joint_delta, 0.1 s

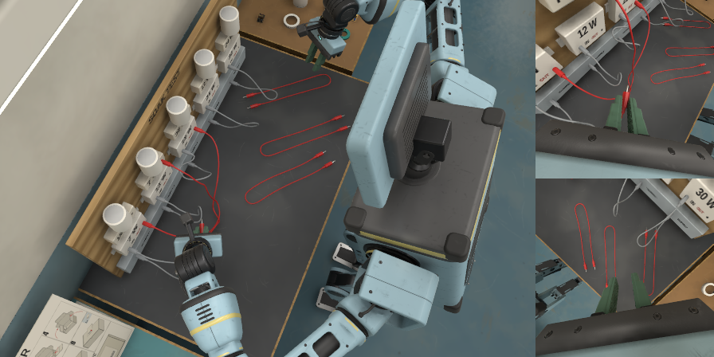R joints 125 76 -90 125 103 -84 -7, 401 -311 288, 16 23 -96, 83 -56 0, 24. L joints 109 68 -91 113 101 -55 -22, 493 247 220, 28 -52 -81, -89 -46 -1, 11. Torso joints 461. Base. Camera 219 489 1446, 13 -34 -93, -92 -39 1

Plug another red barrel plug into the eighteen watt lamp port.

L520478498491392506713489 B500500500
